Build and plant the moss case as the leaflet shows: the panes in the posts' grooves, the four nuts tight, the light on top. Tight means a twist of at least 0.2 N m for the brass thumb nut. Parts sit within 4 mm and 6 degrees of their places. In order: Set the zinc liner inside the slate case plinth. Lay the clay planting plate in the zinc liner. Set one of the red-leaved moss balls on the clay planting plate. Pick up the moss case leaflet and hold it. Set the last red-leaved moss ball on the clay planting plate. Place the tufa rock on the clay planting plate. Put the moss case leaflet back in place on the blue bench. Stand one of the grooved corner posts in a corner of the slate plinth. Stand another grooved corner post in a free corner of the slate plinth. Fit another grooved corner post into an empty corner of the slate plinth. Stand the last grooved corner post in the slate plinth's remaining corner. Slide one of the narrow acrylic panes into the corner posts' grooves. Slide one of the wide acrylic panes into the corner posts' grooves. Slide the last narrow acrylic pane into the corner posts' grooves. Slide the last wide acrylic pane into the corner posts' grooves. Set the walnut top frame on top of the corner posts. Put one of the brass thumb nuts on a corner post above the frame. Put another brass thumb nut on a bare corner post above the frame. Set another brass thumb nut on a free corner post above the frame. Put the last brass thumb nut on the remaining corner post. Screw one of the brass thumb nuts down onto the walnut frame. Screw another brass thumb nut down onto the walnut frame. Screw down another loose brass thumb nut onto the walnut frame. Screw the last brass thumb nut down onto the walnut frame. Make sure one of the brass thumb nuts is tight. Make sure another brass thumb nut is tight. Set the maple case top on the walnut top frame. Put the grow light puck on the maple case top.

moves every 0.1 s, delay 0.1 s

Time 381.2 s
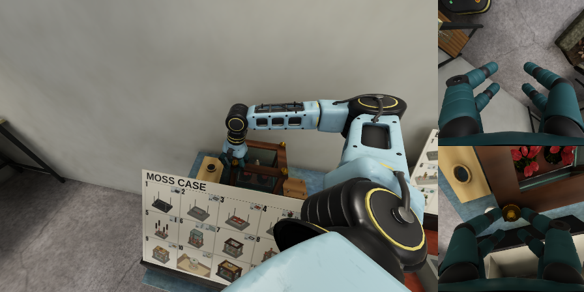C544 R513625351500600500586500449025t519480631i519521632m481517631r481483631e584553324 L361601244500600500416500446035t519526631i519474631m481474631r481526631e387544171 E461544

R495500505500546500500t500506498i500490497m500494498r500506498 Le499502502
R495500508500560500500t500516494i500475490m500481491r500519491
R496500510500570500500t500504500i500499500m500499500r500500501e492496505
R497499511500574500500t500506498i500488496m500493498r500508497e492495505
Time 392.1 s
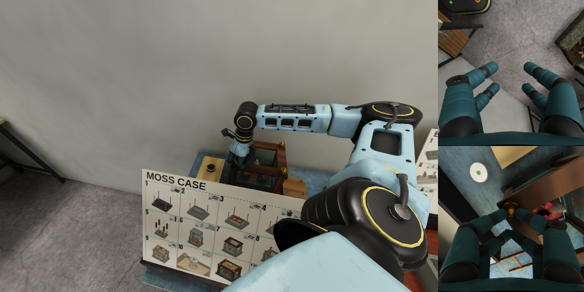C544 R519623352499600501566500575009t518488629i519513629m481505630r481495630e588555321 L361601245500600500416500446035t519526631i519474631m481474631r481526631e386545172 E461544

R499510502499506499500
R499511502499509499500
R499511502499510499500
R499511502499509499500
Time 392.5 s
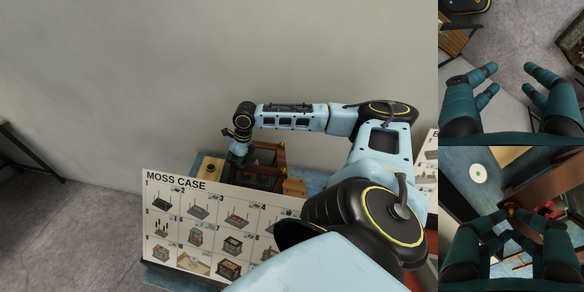C544 R519623353500600501570500571009t517488629i519513629m481505630r481495630e587555323 L361601245500600501416500446035t519526631i519474631m481474631r481526631e386545173 E461544

R500511502499507500500
R500511502498505500500
hold
R501511502498502499500
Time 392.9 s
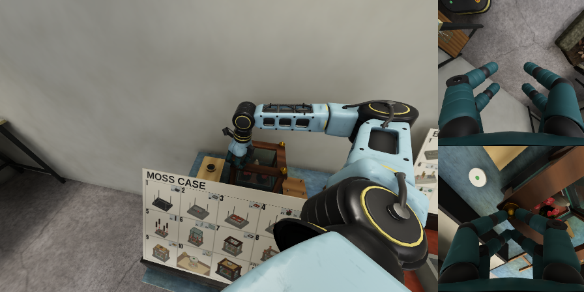C544 R518623353499600501575500566010t516488629i519513629m481505630r481495630e587555322 L361601245500600501416500446035t519526631i519474631m481474631r481526631e386545173 E461544

hold
hold
hold
R501506502t502521490i500469482m500472479r500528479
R501501502t501510496i500482492m500487491r500513491
